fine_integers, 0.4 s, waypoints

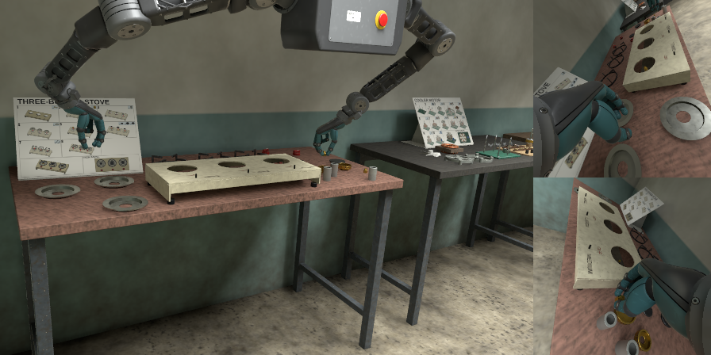R 299 -290 115, 0 0 -100, 67 74 0, 7, tips 16 36 124, 24 57 125, 5 57 125, -11 43 56. L 464 537 178, -1 0 -100, -42 91 0, 27, tips 15 -26 125, 24 -68 125, 6 -68 125, -10 -40 66. Base. Camera -932 943 490, 76 -59 -27, -60 -80 6
29889,-28952,11530,11212,29324,-27,655,1599,3563,12389,2403,5695,12490,545,5740,12495,-1075,4285,5572,46388,53707,17757,6773,-30613,17,2714,1483,-2556,12465,2350,-6769,12524,617,-6770,12503,-992,-4028,6610,0,0,0

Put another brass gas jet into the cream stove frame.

32123,-25539,11565,3379,31246,-3,0,1572,4568,12063,2282,5203,12310,546,5245,12291,-1078,4288,5564,46394,53705,17762,6774,-30614,25,2706,1469,-2569,12464,2352,-6764,12526,620,-6777,12500,-992,-4007,6577,-2,5,-2
